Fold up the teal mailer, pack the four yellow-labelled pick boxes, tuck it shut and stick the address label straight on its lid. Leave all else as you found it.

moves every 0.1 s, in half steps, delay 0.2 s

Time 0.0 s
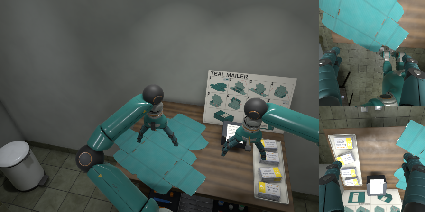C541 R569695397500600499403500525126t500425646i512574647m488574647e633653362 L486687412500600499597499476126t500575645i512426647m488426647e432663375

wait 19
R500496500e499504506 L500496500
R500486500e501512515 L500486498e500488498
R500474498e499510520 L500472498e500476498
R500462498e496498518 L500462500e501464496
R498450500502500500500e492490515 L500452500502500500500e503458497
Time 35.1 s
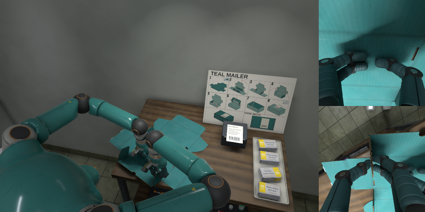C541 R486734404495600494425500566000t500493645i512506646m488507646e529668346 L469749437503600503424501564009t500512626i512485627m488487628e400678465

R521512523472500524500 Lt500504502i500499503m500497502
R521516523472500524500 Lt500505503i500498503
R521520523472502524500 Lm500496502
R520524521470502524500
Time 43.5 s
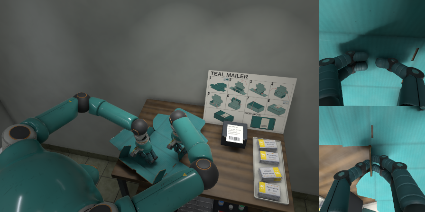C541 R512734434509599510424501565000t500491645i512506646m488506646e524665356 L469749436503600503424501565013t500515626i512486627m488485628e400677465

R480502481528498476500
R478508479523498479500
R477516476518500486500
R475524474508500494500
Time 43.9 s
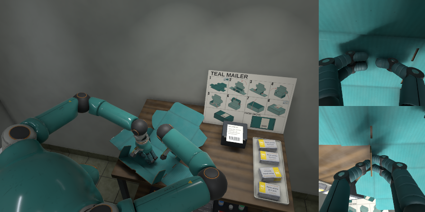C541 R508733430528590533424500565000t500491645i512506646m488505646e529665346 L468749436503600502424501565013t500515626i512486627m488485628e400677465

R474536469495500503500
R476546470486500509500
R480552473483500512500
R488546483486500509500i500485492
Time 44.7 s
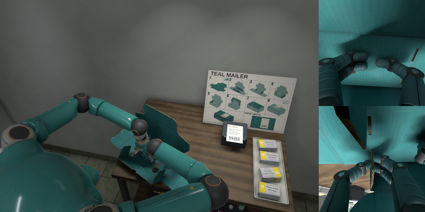C541 R501740422527591533424499565000t500492644i512508648m488505645e529669344 L468749436503600502424501565013t500515626i512485627m488485628e400677465

hold
R504514501 L498474510
L496432516
R504512501 L493404521497498495500
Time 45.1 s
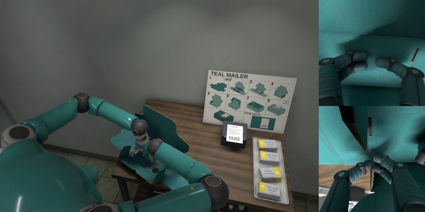C541 R500740422527591533424499565000t500492644i512508648m488505646e529670344 L468749436503600503424500565015t500516627i512485628m488484629e400676465

L482406527494498490500t500501501i500499501m500499501
L469414536489500485500
Rt500513494i500482490 L459426542486498482500
L458452541483486486500
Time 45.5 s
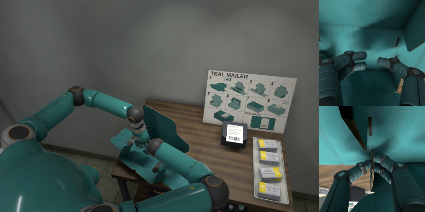C541 R501740422526591532424499565000t500492644i512508647m488505646e529669344 L466732441506600501423504564019t500519629i512483630m488483630e394668469

L458476540479476491500e420488516
Re499500506 L458488540477472493500
L458488540477472493500
L460488540477472493500
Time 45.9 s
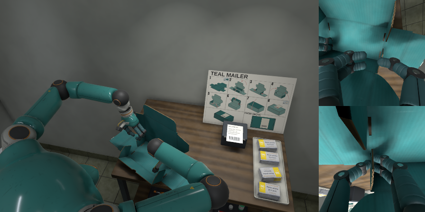C541 R500740422526591532424499565000t500492644i512508647m488505646e529669345 L456720450519598488418522552020t500519630i512482631m488482631e371663475

L461492536477472495500
L467494529477472495500
L477500521476474497500
L482506516476474497500
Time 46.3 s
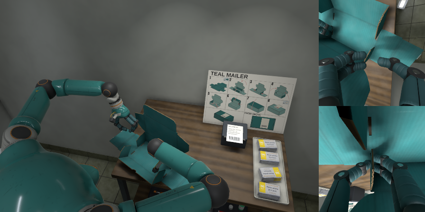C541 R501740422526591532424499565000t500492644i512507647m488505646e529668345 L448717458528593477410534529020t500519630i512482631m488482631e355662474

L487508511476474497500
L488510509474474496500
L488508509474474496500
L488508509476474497500
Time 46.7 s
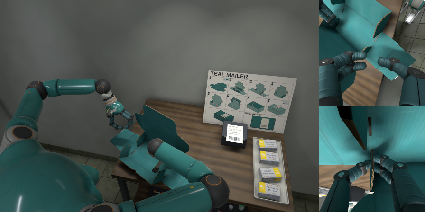C541 R501740422526591532424499565000t500492644i512507647m488505646e529669345 L444717460536587467408539504020t500519630i512482631m488482631e348664473

L488508509476474497500
Rt500513495i500481490m500490496 L488508509474474496500
L488510509474474498500
L488512509473476500500
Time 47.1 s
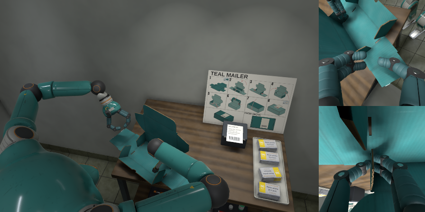C541 R501740422526591532424499565000t500492644i512507647m488505646e529669345 L441718462546579460411540478020t500519630i512482631m488482631e340666471

L489512510473476502500
L492512508470478505500
L492514508470480505500
L492514508470480505500e491506496
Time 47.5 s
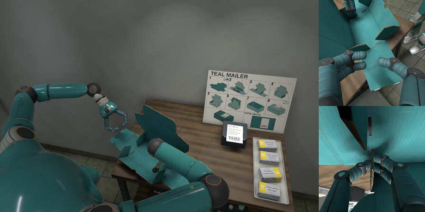C541 R501740422526591532424499565000t500492644i512507647m488505646e529669345 L438720464554571454417533454020t500519630i512482631m488482631e336668470

L491514510472478506500
L491514510472478506500
L490514508470480505500
L492512508470480503500
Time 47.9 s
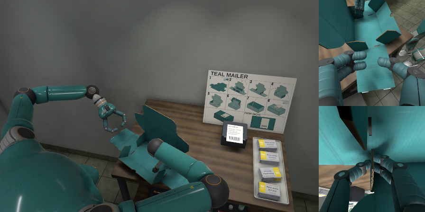C541 R501740422526591532424499565000t500492644i512507647m488505646e529668345 L436723465559562449425517436020t500519630i512482631m488482631e334670469

Ri500480489 L492512508474480504500
L495510505483488502500
L499504504494496501500
hold
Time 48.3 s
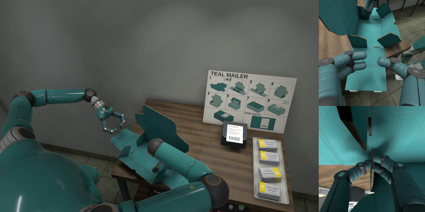C541 R500740422526591532424499565000t500492644i512507647m488505646e529668345 L435725466564554446434502424020t500519630i512482631m488482631e333672468

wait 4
L502502500
hold
hold
hold
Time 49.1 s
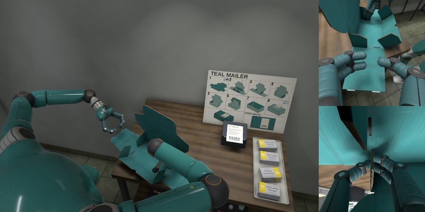C541 R501740422527591532424499565000t500492644i512507647m488505646e529668345 L435725467565553446436500423020t500519630i512482631m488482631e333673467

Lt500503503i500496503m500496503
Lt500522510i500477511m500478511
Lt500553510i500446512m500446512
Rt500512495i500479488m500491497 Lt500571496i500428498m500428498
Lt500561485i500438486m500438486
hold
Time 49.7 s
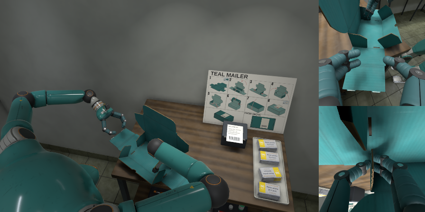C541 R501740422527591532424499565000t500492644i512507647m488505646e529668345 L435725467565553446436500423065t500541640i512460643m488460643e333673467

hold
hold
hold
L523530483495500495500
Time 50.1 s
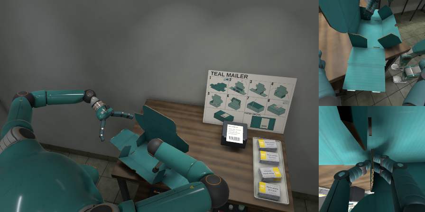C541 R501740422527591532424499565000t500492644i512507647m488505646e529668345 L435725467565553446436500423126t500601626i512399630m488399630e333673467

L544560463491502488500
L550574454489504485500
L549566458491504486500
L546552461493502488500
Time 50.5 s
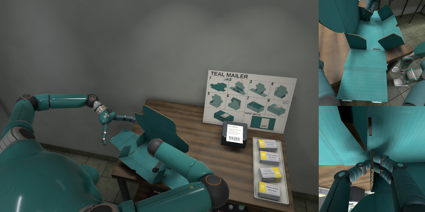C541 R501740422527591532424499565000t500492644i512507647m488505646e529669345 L441733461567546443435501424126t500602626i512398629m488398629e338684467

L543536465494500492500e525554487
L540520468497498495500
L538512470497498495500
L538506470497498495500
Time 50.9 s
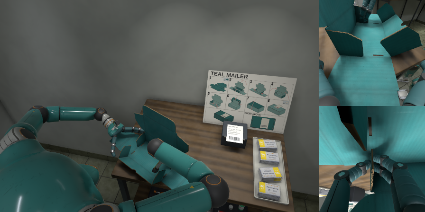C541 R501740422526591532424499565000t500492644i512507647m488505646e529669345 L450743453570538439434501425126t500602626i512398629m488398629e344696465

L533508473497498497500t500496504i500505503m500504503
L522504487t500488510i500513508m500513508
L508500502500498500500t500488510i500499499
L503496507500498500500t500502498m500511507
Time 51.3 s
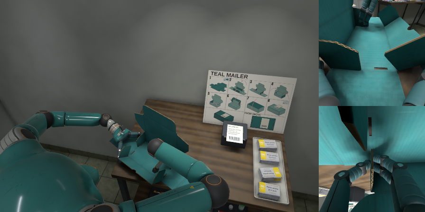C541 R501740422527591532424499565000t500492644i512507647m488505646e529669345 L457745447572535440435502424126t500601626i512399629m488399629e348700464

L502496509500498500500m500510506
L504498511t500495503i500504503m500503501
L502498511500498500500t500484510i500511507m500507503
L500498508t500475515i500517511m500511505
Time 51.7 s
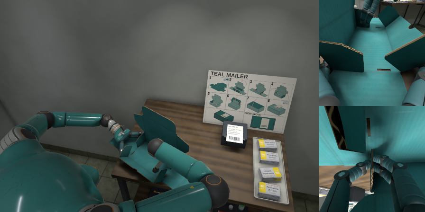C541 R501740422527591532424499565000t500492644i512507647m488505646e529669345 L458744448573534440436502423126t500598629i512399629m488412638e348700464

L501498506500498500500t500478512i500516509m500515506
L503498505t500481509i500515507m500517507
L505498505t500484507i500513505m500519507
L505498505500496500500m500518507
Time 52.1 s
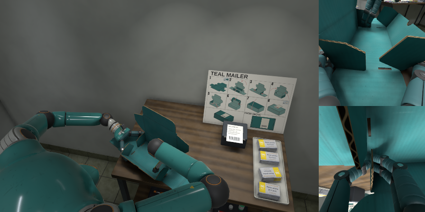C541 R501740422527591532424499565000t500492645i512507647m488505646e529669345 L458744450573534441436502423126t500583639i512414639m488419641e348700464

L503500505t500482508i500512505m500521508
L503500505t500477509i500515506m500525508
L503500505502498499500t500477509i500513506m500525508
Lt500476508i500513506m500526506
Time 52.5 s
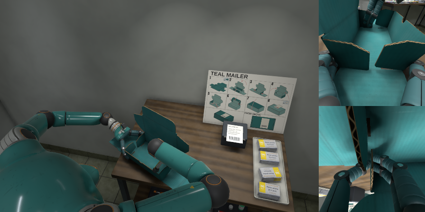C541 R501740422527591532424499565000t500492645i512507647m488505646e529669345 L458743451573534441437501422126t500578642i512426644m488426645e348700464

Li500513505
hold
hold
Rt500509496i500484491m500494497
Rt500503499i500494497m500498499 Lt500476507i500515505
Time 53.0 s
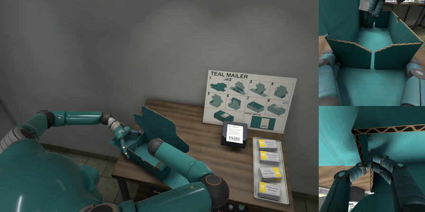C541 R501740422527591532424499565000t500491645i512507647m488505646e529669345 L458743451573534441437501422126t500577644i512428646m488429647e348700464

Rt500499500i500501500m500501500
Rt500498500i500502500m500502500
Rt500497500i500504500m500504500 Lt500477507i500516505m500525505
Rt500497500i500504500m500505500
Rt500488500i500512500m500514500
hold
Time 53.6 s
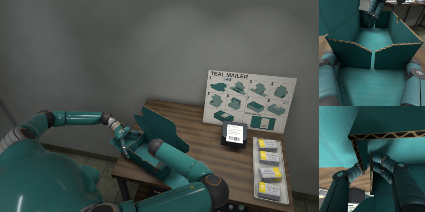C541 R501742422526591531424500565003t500488645i512509647m488507646e529669345 L458743451574534441437501422126t500577644i512428646m488429647e348700464

Rt500493500 Lt500478507i500517505m500526505
hold
hold
hold
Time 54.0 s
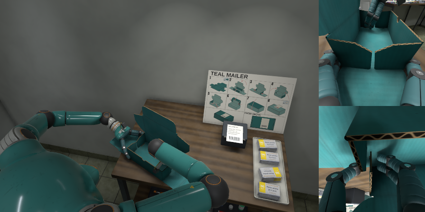C541 R501742422526591531424500565025t500478645i512520647m488520646e529669345 L458743451574534442438502422126t500578644i512428647m488429647e348700464

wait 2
R500494498t500496500i500505499m500505500
R496456493498500501500t500493500i500507499m500507500
R493414486495500503500t500494500i500506500 Lt500479507i500518505
R496398483496500507500
R501410478497498512500
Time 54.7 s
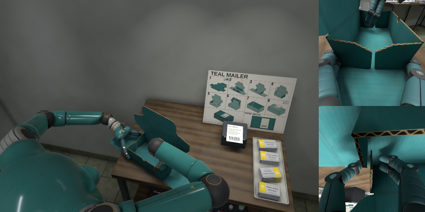C541 R501738421526592530424500565033t500474645i512524646m488524646e529667345 L459743451574534442438502422126t500578644i512429647m488429647e348700464

R517438471501494521500i500501500
R531466464507492530500
R540480460512492536500
R540482460512492536500e508488393
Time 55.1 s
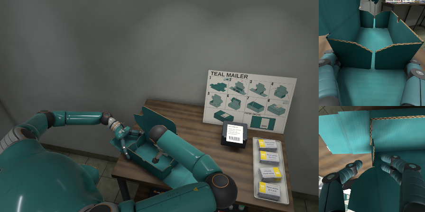C541 R501719416517594530423494563039t500471645i512527647m488528646e532657336 L458743451574534442438502422126t500578644i512429647m488430647e348700464

R540482462512492536500
R539482464512490536500
R540484462512490536500
R540484462514490536500
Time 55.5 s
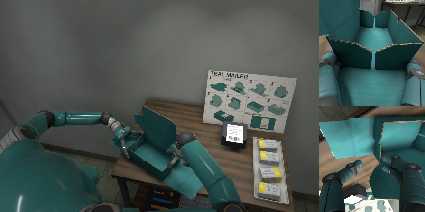C541 R509714408490592539424468557040t500471645i512528647m488528646e535654313 L459743451574534442438502422126t500578643i512429647m488430647e348700464

R545492457515492534500
R554502453517492533500 L500500500500500498500
R562514447522494530500 L498498500499500498500
R565524443526494529500 L498494500499500496500
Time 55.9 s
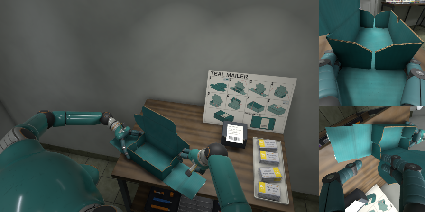C541 R517711399464581546433443547040t500471645i512528646m488528646e533655298 L459743451574534442438502422126t500578643i512429647m488430647e348700464

R555540449525494526500 L498482501496500491500
R544560461521494523500 L495468505489500487500e489524485
R530584476516496520500 L492452506484500482500e487540475
R515594487511498515500e494592515 L492444508481500477500e489544469
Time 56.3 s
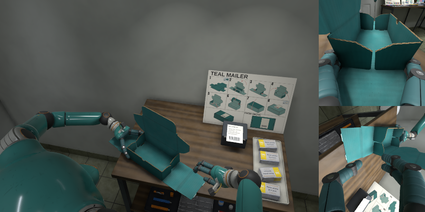C541 R531717387444560558448421531040t500471645i512528646m488528646e531665289 L458740451576528441438502422126t500579643i512430647m488430647e346702462

R506564493506498508500e492570508 L494460507486500482500e495530478
R501526496
hold
hold
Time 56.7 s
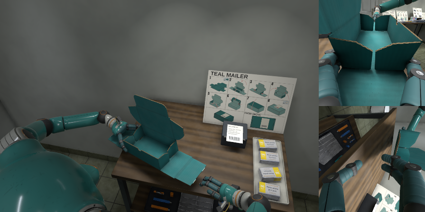C541 R535732384438550561455414524040t500471645i512528646m488528646e530678291 L457731453578513439438502421126t500579643i512430647m488430647e345708458

R472516524e497524505 L500502498
R446530547 L500506498
R441528550 L498518500
R451514544 L498526501
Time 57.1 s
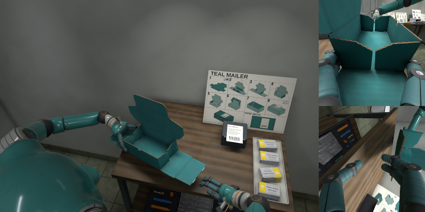C541 R532734386438550561455414524040t500471645i512528647m488528646e529680292 L457731453578512439438502421126t500579643i512430647m488430647e345708458

R467508529 L500534502
R482504514 L502540500
R492502506 L502540499503500503500
L502534499506500508500
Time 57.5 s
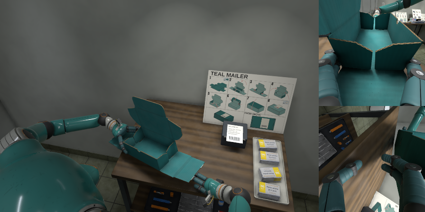C541 R521738396438550561455414524040t500471645i512528646m488528646e529685295 L456737453578512439438502421126t500579643i512429647m488430647e347712456

R498498501m500500501 L502520499509498512500
R497498503 L503508497514498518500
R497498503 L505504495518500521500
R495498503 L506504493518500519500
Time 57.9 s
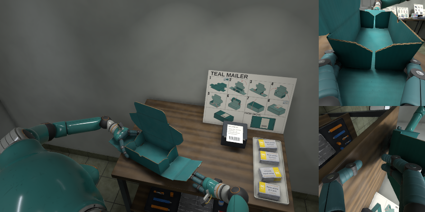C541 R521738396438550561455414524040t500471645i512528646m488528646e529686295 L457743453578517439438502421126t500579643i512430647m488430647e348712456

R495498503m500501500 L506504493518500519500
R497498503 L506506493518500519500e502458525
R499498504m500502500
Rm500502500 L500506498505500503500
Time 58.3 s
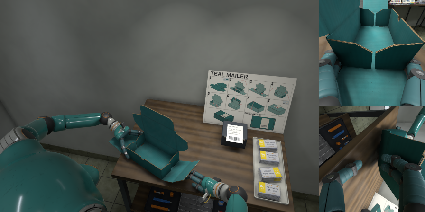C541 R520738397438550561455414524039t500471645i512528647m488527647e529686295 L458743452574535442438502422126t500579643i512429647m488430647e347705461

L500506498
L500504498504500501500
Rm500502499
hold
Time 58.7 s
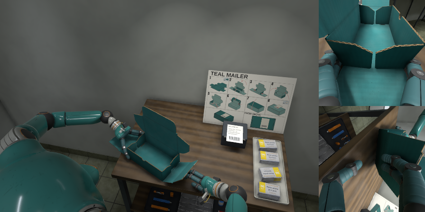C541 R519737397438550561455414524040t500471645i512528646m488527647e529686296 L458743452572541444438502422126t500579643i512430647m488431647e348701463

hold
Lm500526504
R500498500m500502501
hold
Rm500502501
hold
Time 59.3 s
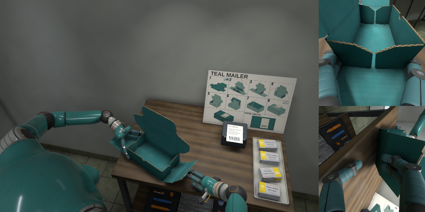C541 R519737397438550561455414524040t500471645i512528646m488528646e529685295 L458743452572541444438502422126t500579643i512430647m488431647e348701463

hold
R495490505 L499506496t500489504i500508502m500513503
R489482510 Lt500499500i500500501m500500501
R489482512 L497506493t500501500i500499500m500498500
R489486510 L497504493t500502499i500498500m500498500
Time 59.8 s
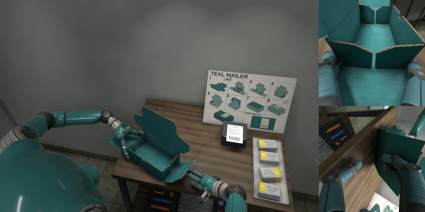C541 R519736398438550561455414524040t500471645i512528646m488528647e529685295 L458743451572541444438502422126t500580642i512429647m488431647e348701463

R489486510 L497504493t500502499i500499500m500498500
R487486511m500501500e505488505 L497502495i500498499m500497498
R482484514 L497502495t500497502m500497498
R477482519t500503500i500498500m500497500 Lt500494503m500497498
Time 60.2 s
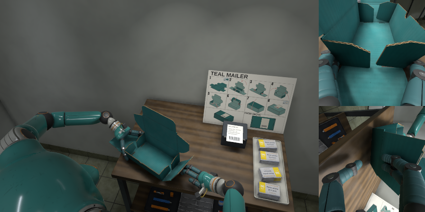C541 R516733400438550561455414524040t500471645i512528646m488529647e530684296 L458744451572542445438503422126t500586640i512421644m488424646e347701463

R474482523503500505500t500505499i500496499m500496499 Lt500492504
R474484523508498510500t500513497i500490498m500490498 Lt500492504
R477492519516496518500t500519494i500485496m500485496 Lt500494503i500504502m500501500
R479496520523496526500t500497501i500502501m500502501 Lt500492504i500508503m500505502
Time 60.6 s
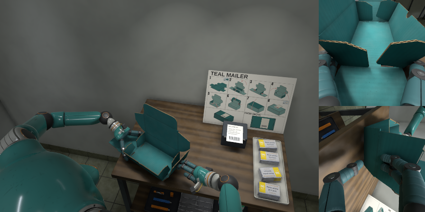C541 R511729404437547561457413523034t500474645i512525646m488525646e530683298 L457744450572542444438503422126t500584640i512418642m488421644e346701463

R479498520524496528500m500508503e472582514 L502500500t500487506i500513505m500510504
R479498518524496528500i500510503m500513504e461594520 Lt500480508i500518507m500515506
R477500517524496528500t500486501i500516501m500519501e453594526 Lt500479507i500517506m500515505
R477498519523496526500t500495501i500505501m500512501e454580530 Lm500515505
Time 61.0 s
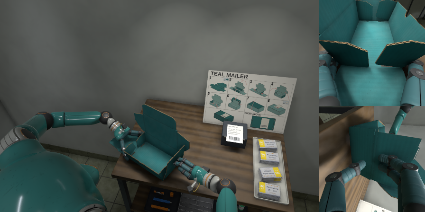C541 R507727409428525565473404507029t500476645i512523646m488522646e527695300 L458744450572542444438503422126t500580642i512421643m488424645e346701463

R477502517506498508500t500490500i500510500m500518499e480538516 Lt500489505i500510505m500510504
R478502515489502487500i500508499m500510499 Lt500493503i500506503m500507503
R483498512479504475500t500494500i500509499m500502499 Lt500495502i500504502m500505502
R485498511476504472500t500501500i500501500m500496500 Lt500496502i500504502m500504502
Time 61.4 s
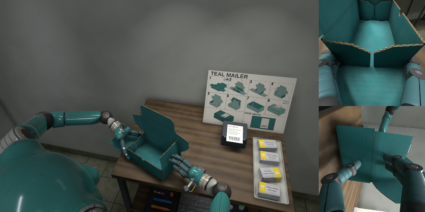C541 R502726412425510565484401497053t500466645i512533647m488540647e519710305 L458744451571542444438502422126t500576644i512425645m488426646e347701463

R489500510474506471500i500496501m500495500 Lt500498501i500503501m500503501
R489502510474506469500t500505500i500491501m500492500 Lt500498501m500502501
R489504510474506469500t500505500i500495501m500489500 Lt500498501i500503501
R492506508474506469500t500505500i500496500m500495500e529434517 Li500501501m500502501
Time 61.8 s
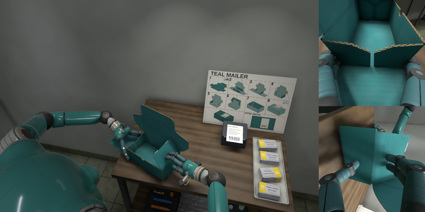C541 R499727414432536564465408515054t500465645i512535646m488538647e525701304 L458744451571542444438502422126t500578644i512424645m488426646e347701463

R494508507478506470500t500504500i500495500m500495500e523440518 Lt500498501m500502501
R495510505484504472500t500504499i500496499e516452518
R498510501487504475500t500504499i500495499m500497499 Lt500498501m500502500
R500512500487504476500
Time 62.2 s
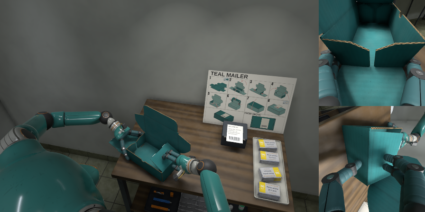C541 R498729416447562557444423532043t500471645i512532647m488530647e531685308 L458744450572542444438503422126t500579643i512421644m488424646e347701463

R500512500489504477500 Lm500502501
R500510500492504480500 Lt500495502i500505502m500503501
R500510500495504485500 Lt500487505i500511504m500509503
R502508500497504487500 Lt500478508i500518506m500516505
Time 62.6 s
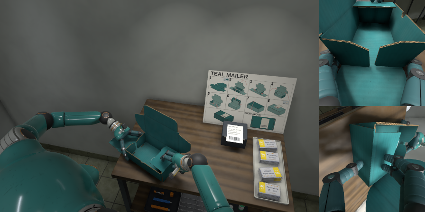C541 R498731416458573554435435539040t500473644i512533646m488528646e532681310 L458744450572542444438503422126t500581642i512421644m488424646e347701463

R502508500496502489500 Lt500471509i500523507m500522506
R500508500496502491500 Lm500522506
R500508500496502491500t500503500i500493500m500497500 Lt500473507i500522506m500523506
R500510500494502490500 Li500521506
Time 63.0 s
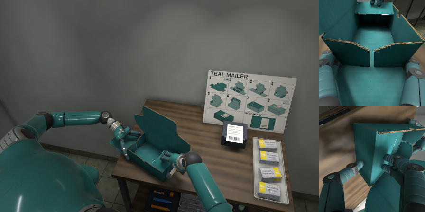C541 R498732416466578553430442541039t500473644i512532646m488528646e533679311 L457744450572542444438502422126t500576645i512426646m488427646e346701463

R495510503488504483500t500502500i500494500m500498500 Lm500523506
R493510504479508475500
R492510508476510470500 Lt500478507i500517506m500519506
R492510508476510470500 Lt500481506i500515505m500517505
